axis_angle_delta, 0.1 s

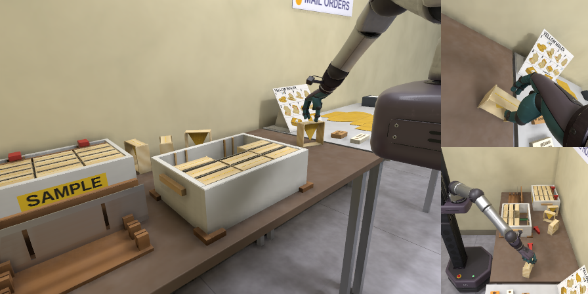R 622 -497 909, 3 0 -100, 93 -38 3, 47, tips 15 16 125, 23 78 126, 6 77 126, -10 40 66, -22 39 59. Base. Camera 20 496 1145, 75 -59 -31, -63 -78 -5

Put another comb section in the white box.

position: 0.0 0.0 -0.7; rotation: -0.53 0.62 -0.58 0.9; thumb: 0.0 0.0 0.0; index: 0.0 0.0 0.0; middle: 0.0 0.0 0.0; ring: 0.0 0.0 0.0; little: 0.0 0.0 0.0
base: 0.0 0.0 0.0
